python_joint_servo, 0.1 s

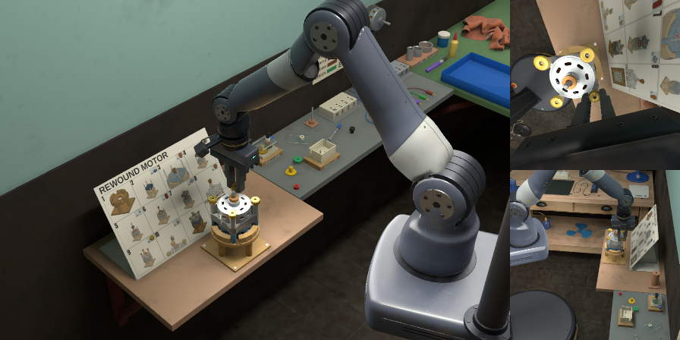R joints 13 48 83 -1 49 98, 534 -108 158, 0 -1 -100, 94 -35 0, 19. Torso joints 496. Base. Camera 54 1064 1189, 27 -74 -62, -94 -34 -1
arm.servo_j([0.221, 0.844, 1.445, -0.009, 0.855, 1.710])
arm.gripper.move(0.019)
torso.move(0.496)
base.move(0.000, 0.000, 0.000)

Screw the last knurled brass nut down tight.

arm.servo_j([0.222, 0.842, 1.447, -0.005, 0.854, 2.191])
arm.gripper.move(0.009)
